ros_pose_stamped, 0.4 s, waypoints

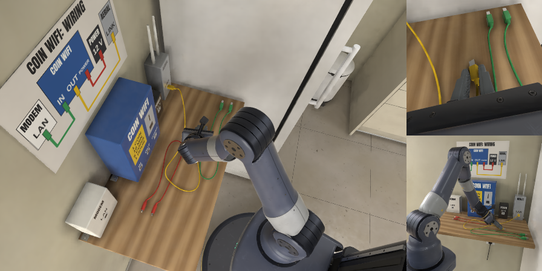R 510 -213 20, 25 -74 -63, -92 -39 8, 18. Camera 232 288 988, 23 -43 -87, -84 -53 4
pose: {position: {x: 0.5104, y: -0.2125, z: 0.0200}, orientation: {x: 0.762, y: -0.484, z: 0.337, w: 0.268}}
gripper: {position: 0.0181}

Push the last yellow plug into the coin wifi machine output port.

pose: {position: {x: 0.5093, y: -0.2138, z: 0.0210}, orientation: {x: 0.758, y: -0.498, z: 0.345, w: 0.242}}
gripper: {position: 0.0180}
